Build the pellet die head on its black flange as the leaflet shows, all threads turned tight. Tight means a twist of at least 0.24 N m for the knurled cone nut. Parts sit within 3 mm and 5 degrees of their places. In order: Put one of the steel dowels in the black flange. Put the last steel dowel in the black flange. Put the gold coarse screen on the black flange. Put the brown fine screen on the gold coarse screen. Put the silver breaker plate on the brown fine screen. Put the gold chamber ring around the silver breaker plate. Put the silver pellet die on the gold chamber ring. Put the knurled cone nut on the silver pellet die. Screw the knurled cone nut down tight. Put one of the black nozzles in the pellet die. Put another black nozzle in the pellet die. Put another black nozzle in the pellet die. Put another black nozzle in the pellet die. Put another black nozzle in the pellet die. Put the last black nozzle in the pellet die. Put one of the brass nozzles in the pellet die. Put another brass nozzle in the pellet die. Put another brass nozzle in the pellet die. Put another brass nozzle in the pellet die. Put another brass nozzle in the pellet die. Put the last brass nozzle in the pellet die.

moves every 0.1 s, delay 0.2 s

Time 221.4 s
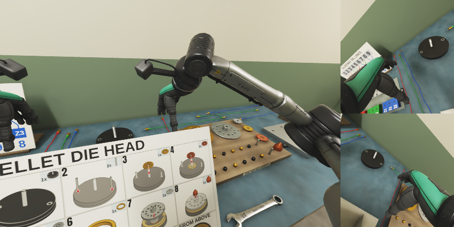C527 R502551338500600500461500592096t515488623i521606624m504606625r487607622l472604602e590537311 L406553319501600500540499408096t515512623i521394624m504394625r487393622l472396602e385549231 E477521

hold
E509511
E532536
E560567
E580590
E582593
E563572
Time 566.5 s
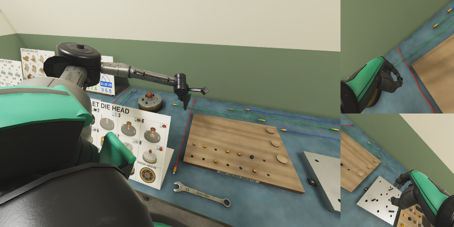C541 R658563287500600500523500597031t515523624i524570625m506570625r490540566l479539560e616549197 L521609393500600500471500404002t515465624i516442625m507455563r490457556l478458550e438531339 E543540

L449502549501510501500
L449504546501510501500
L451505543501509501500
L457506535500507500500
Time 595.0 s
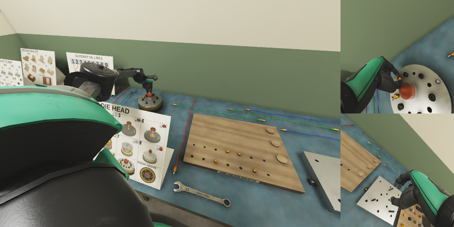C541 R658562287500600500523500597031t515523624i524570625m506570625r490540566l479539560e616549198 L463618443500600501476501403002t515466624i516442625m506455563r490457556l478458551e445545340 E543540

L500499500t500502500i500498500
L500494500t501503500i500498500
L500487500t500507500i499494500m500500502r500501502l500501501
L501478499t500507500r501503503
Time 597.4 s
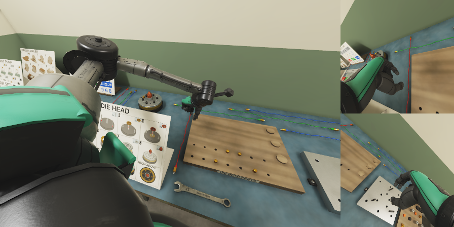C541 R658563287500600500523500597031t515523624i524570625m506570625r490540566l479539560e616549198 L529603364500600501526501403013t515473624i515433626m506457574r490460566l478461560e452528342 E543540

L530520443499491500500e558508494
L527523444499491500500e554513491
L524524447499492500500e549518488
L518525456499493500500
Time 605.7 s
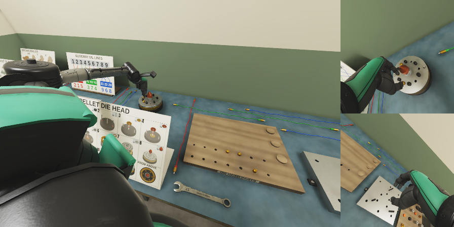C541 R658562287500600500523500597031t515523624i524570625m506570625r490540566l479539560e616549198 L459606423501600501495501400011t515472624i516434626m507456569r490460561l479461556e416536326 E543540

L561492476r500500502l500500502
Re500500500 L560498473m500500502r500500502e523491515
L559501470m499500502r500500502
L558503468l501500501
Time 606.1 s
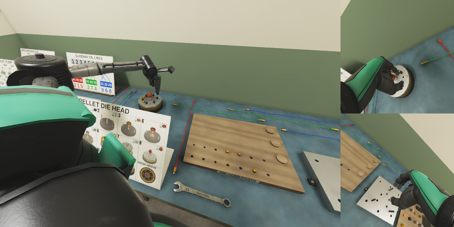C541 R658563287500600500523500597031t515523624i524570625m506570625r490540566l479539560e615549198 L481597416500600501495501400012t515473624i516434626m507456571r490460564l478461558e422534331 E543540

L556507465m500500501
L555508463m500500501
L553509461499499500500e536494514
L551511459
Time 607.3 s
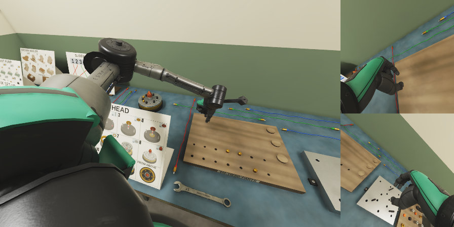C541 R658562287500600500523500597031t515523624i524570625m506570625r490540566l479539560e615549197 L548609366500600501496501400012t515473624i516434626m506457574r490460566l479461560e466531343 E543540

L529519451e540515490
L523518457e534514489
L517517465e529512489
L510514476
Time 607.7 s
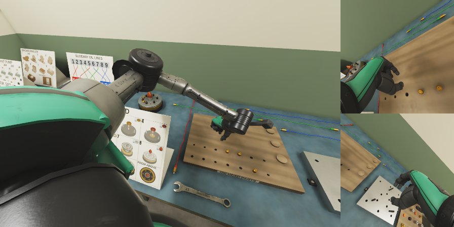C541 R658563287500600500523500597031t515523624i524570625m506570625r490540566l479539560e616549197 L560617348499600501496500400012t515473624i516434626m506457574r490460566l479461560e484537340 E543540

L505511485
L502506494
hold
hold
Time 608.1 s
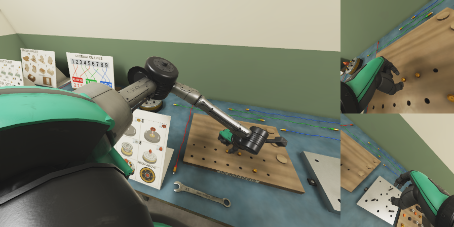C541 R658563287500600500523500597031t515523624i524570625m506570625r490540566l479539560e615549198 L566624335499600501496501400012t515473624i516434626m506457574r490460566l479461560e493541337 E543540

hold
L500507500500499500500t500496500i500506500
L500514500
L500513500t500496500i500507499
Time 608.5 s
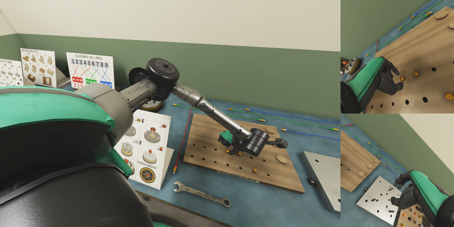C541 R658563287500600500523500597031t515523624i524570625m506570625r490540566l479539560e616549197 L567624334499600500496500400012t515473624i516434626m506457574r490460566l479461560e493541336 E543540

L500506501t500496500i500503499
Li500501500
Lt500496500
Lt499500500
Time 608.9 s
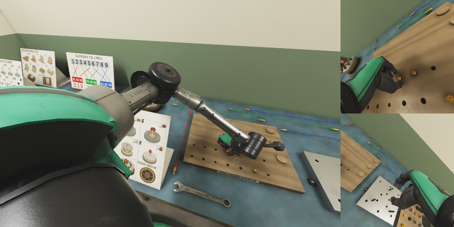C541 R658563287500600500523500597031t515523624i524570625m506570625r490540566l479539560e615549197 L567629334499600500497500400004t515467624i516440625m506457574r490460566l479461560e494544335 E543540

Lt500497499i501506498m500500499r500500499l500500499
Lt501493498i502510497m500500497r500500497l500500497
Lt501489497i502512496
Lm500500497r500500497l501500497
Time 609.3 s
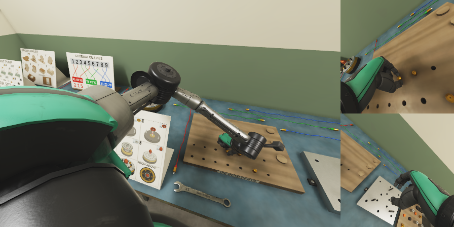C541 R658563287500600500523500597031t515523624i524570625m506570625r490540566l479539560e616549198 L567629334499600501497501400003t515466624i516441626m506456574r490460566l479461559e494544336 E543540

L500495499m500500497r500500497l501499497
L499489500m500500497
L496482507m500500497r500500497l500500498
L492479517m500500497l500500498
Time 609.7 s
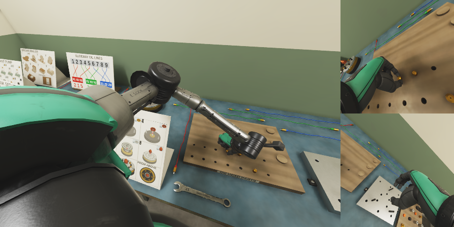C541 R658563287500600500523500597031t515523624i524570625m506570625r490540566l479539560e616549197 L567628334499600501497500400001t515465624i516441625m506456570r490460562l479461556e494544336 E543540

L484479532500501500500m500500497r500499497l500500498e475483511
L477482543500502500500e464482513
L470484551500503500500t501489496m500500497r500499498l500499498e458485512
L467486553500503500500e454489510
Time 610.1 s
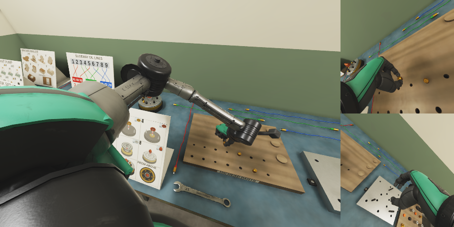C541 R658563287500600500523500597031t515523624i524570625m506570625r490540566l479539560e615549198 L562620343499600501496501400002t515465624i516441625m506456566r490459558l479460553e487539339 E543540

L465488553500502500500e453491507
L464490552500502500500t501490497m500499498r499499499l500499499e456495504
L463489552500503500500e458494501
L462490551501503500500e459494498
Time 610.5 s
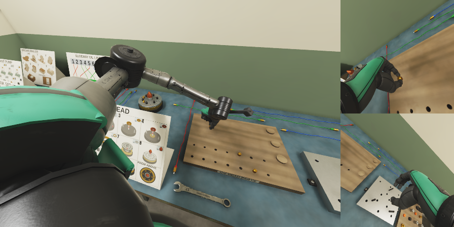C541 R658563287500600500523500597031t515523624i524570625m506570625r490540566l479539560e616549197 L549614364500600500492500400001t515465624i516441625m506456564r490459557l478459551e470534343 E543540

L460490550501502500500
L459492550501502500500
L458495549500503500500
L458493548500503500500
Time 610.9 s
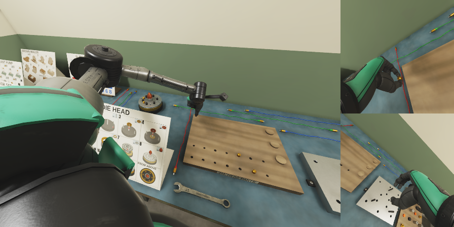C541 R658563287500600500523500597031t515523624i524570625m506570625r490540566l479539560e615549197 L535612383500600501489501401002t515465624i516441625m506455562r490458556l478458551e453533342 E543540

L457493547500502500500
L455495546500502500500
L454496546501503500500e483501495
L453497545501503500500e488499496
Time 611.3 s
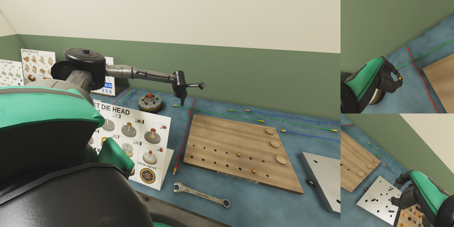C541 R658564287500600500523500597031t515523624i524570625m506570625r490540566l479539560e615549197 L515609405500600500485500401002t515465624i516441625m506455562r490458556l478458551e442534340 E543540

L452499543
L452499542500502500500
L451504540500503500500
L452506537501503500500
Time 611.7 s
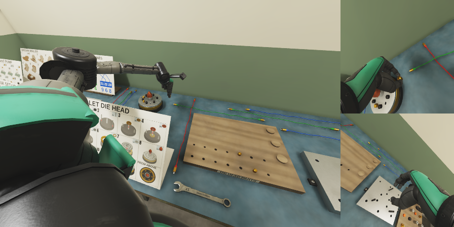C541 R658562287500600500523500597031t515523624i524570625m506570625r490540566l479539560e616549197 L496607423500600500481500402002t515465624i516441625m506455562r490458556l478458551e436533338 E543540

L459509530
L468512522501501501500
L480513513500501501500
L489512507
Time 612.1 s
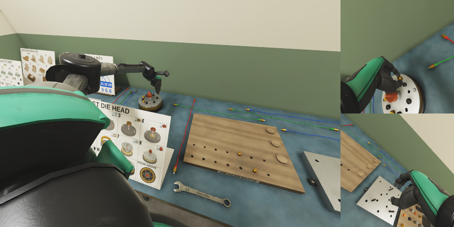C541 R658562287500600500523500597031t515523624i524570625m506570625r490540566l479539560e616549197 L478610436501600500478501402002t515465624i516441625m506455562r490458556l478458551e438537338 E543540

L496507503
hold
L500500500501500500500
hold
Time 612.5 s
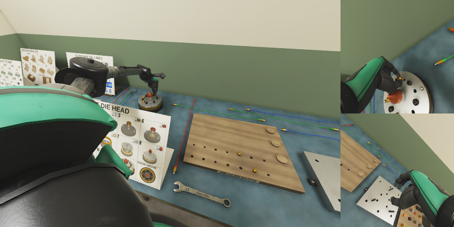C541 R658563287500600500523500597031t515523624i524570625m506570625r490540566l479539560e616549197 L473614439500600500477500403002t515465624i516441625m506455562r490458556l478458551e441540339 E543540

hold
L501503498
L501506497499501500500
L501509498
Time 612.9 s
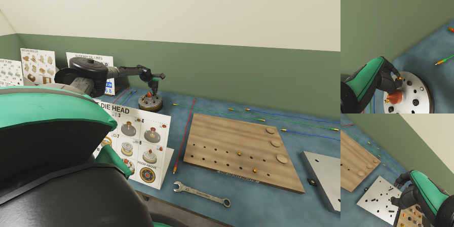C541 R658562287500600500523500597031t515523624i524570625m506570625r490540566l479539560e616549197 L474614439500600501477501403002t515465624i516441625m506455562r490458556l478458551e441540339 E543540

L501509499500500499500
L500506500
hold
hold
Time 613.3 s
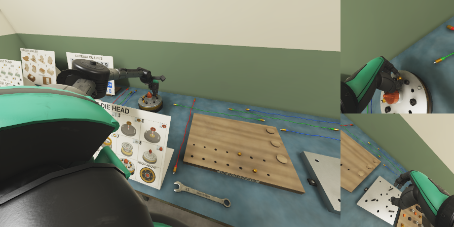C541 R658562287500600500523500597031t515523624i524570625m506570625r490540566l479539560e616549197 L474618438501600501477501403002t515465624i516441625m506455562r490458556l478458551e441542339 E543540

hold
hold
L501501499t501492498i501508498r500499500
L500503499t500497499i500503499
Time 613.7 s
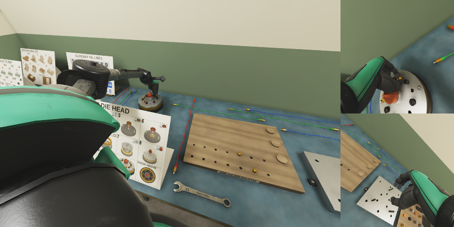C541 R658562287500600500523500597031t515523624i524570625m506570625r490540566l479539560e616549197 L474618439501600501477501403002t515465624i516441625m506455562r490458556l478458551e441542339 E543540

Lt500501500i500499500r500501500
L500500500t500502500r500501500
L500494500t500502500i500499500
L501487499t500502500i500498500e497491501
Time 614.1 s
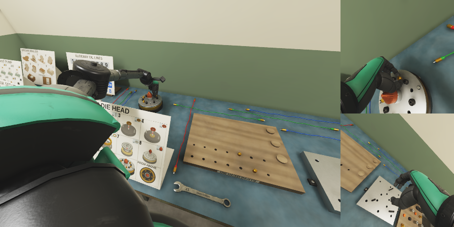C541 R658562287500600500523500597031t515523624i524570625m506570625r490540566l479539560e616549197 L474619438501600501477501403003t515466624i516440626m506455562r490458556l478458551e442542339 E543540

L507482496t500505500i499495500m500500502r500500501l500501501
L515481491r500502503l500501503
L528485481500501500500m500500505r500501506l500501503
L540489472500502500500m500501508l501501506
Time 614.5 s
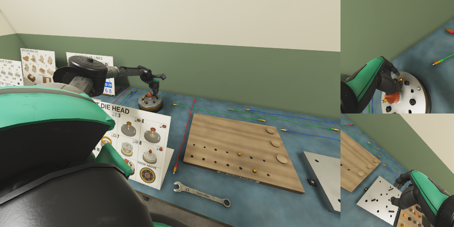C541 R658563287500600500523500597031t515523624i524570625m506570625r490540566l479539560e616549197 L476614438501600501477501403009t515470624i515436626m506455563r490458557l478459551e440540339 E543540

L549493465500502500500r500500503l501500504
L554495460499502500500m500499504r500500502l500500503e500491500
L555496456499502500500m500500502r500500502l500500502e505491502
L555496455500502500500m500500502r500500502
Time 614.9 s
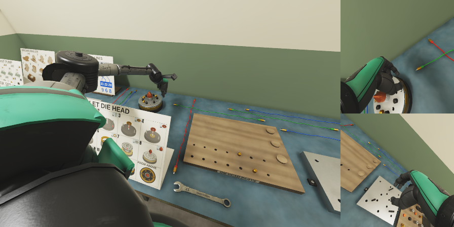C541 R658563287500600500523500597031t515523624i524570625m506570625r490540566l479539560e616549197 L493610426501600501475501403012t515472624i515434626m506456571r490460562l478460557e436536338 E543540

L553498454500502500500r500500502
L552500453499502500500m500500502r500500502
L551500452499502500500l501501501e520496506
L551501450499502500500e526495507
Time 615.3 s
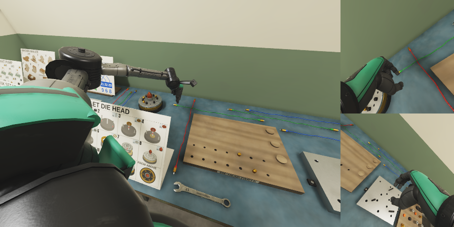C541 R658563287500600500523500597031t515523624i524570625m506570625r490540566l479539560e616549198 L515609408500600501472501404012t515472624i515434626m507456573r490460565l478460558e439533339 E543540

L550501450500502500500e528496506
L548502449500502500500e532500506
L547502448500502500500e533498504
L545505447499502500500e537500503
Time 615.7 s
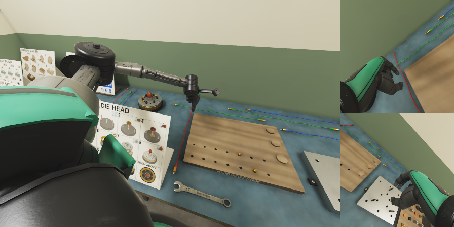C541 R658563287500600500523500597031t515523624i524570625m506570625r490540566l479539560e615549197 L535609388500600501470501405012t515472624i515434626m507456574r490460566l479461559e449532341 E543540

L546503447499502499500e541500501
L543509445499502500500e544504499
L543508445500502500500e545505496
L541509445500502500500e546507493
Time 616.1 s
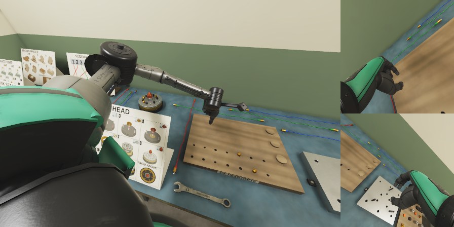C541 R658563287500600500523500597031t515523624i524570625m506570625r490540566l479539560e616549197 L552612369500600500467500405012t515472624i515434626m507456574r490460566l479461559e464532343 E543540

L539511445500502500500e548508489
L534514447500502500500e544511487
L528515455500502500500e538511486
L520518465
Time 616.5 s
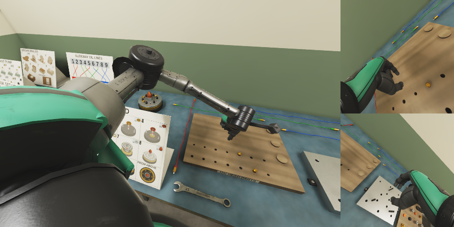C541 R658563287500600500523500597031t515523624i524570625m506570625r490540566l479539560e615549197 L569615347500600501465500406012t515472624i515434626m507456574r490460566l479461559e483534340 E543540

L513516478
L507514488
L502508496
hold
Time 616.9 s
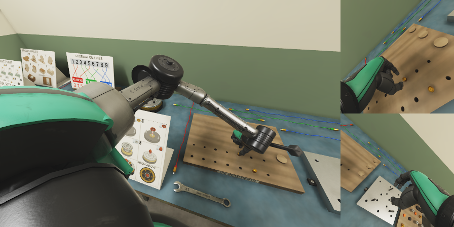C541 R658563287500600500523500597031t515523624i524570625m506570625r490540566l479539560e615549198 L579622331499600501464500407012t515472624i515434626m507456574r490460566l479461559e496539335 E543540

L499500500
hold
L500500500500501500500
hold
L500503500t500496501i500506500
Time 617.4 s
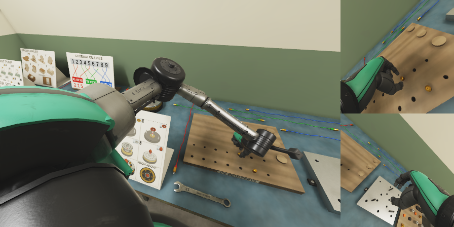C541 R658563287500600500523500597031t515523624i524570625m506570625r490540566l479539560e616549197 L579624331500600501463500407012t515472624i515434626m507456574r490460566l479461559e497541334 E543540

L500511501
L500514501t500495500i501507500
L500510501500501499500t500494500i501507500
L501504499t500494499i500502499
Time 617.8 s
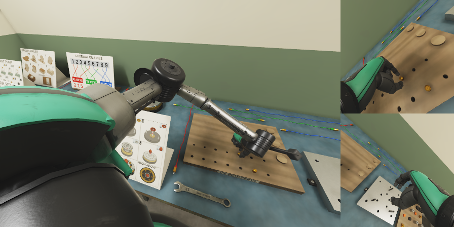C541 R658563287500600500523500597031t515523624i524570625m506570625r490540566l479539560e616549197 L579626331500600501463500407007t515470625i515438626m507456574r490460566l479461559e497542334 E543540

Lt500499500i500503499
Lt501496498i502509497m500500499r500500499
Lt501492497i502514496m500500497r500500497l500500498
Lt501489496i502515495
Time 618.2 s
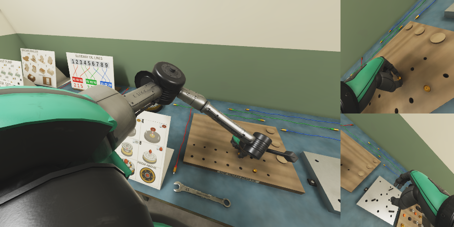C541 R658563287500600500523500597031t515523624i524570625m506570625r490540566l479539560e616549197 L580629331501600501462501408003t515466625i515440626m507456574r490460566l479461559e497543334 E543540

Lm500500497r500500497l501500497
L499500499m500500497r500500497
L499497499m500500497l501499497
L499492499m500500497r500500497
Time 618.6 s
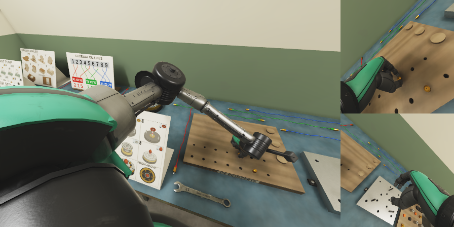C541 R658563287500600500523500597031t515523624i524570625m506570625r490540566l479539560e615549197 L580629331501600501462501408001t515465624i516442626m507456571r490460563l479461557e497543334 E543540

L497484501500498500500e499489502
L493476505500495500500m500500497r500499497l500500498
L483472515500489500500
L470474525500482500500t502488497m500500497r500499498l500500498
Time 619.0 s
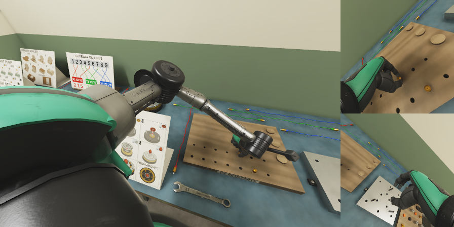C541 R658563287500600500523500597031t515523624i524570625m506570625r490540566l479539560e615549197 L579626331500600501463501407002t515466624i516442626m507456568r490460560l479460554e496542334 E543540

L459480534500476501500e471489512
L452485539499474501500m500500497r499499498l500499499e467491512
L450488541499475500500e463493511
L449491541500476500500e463495509
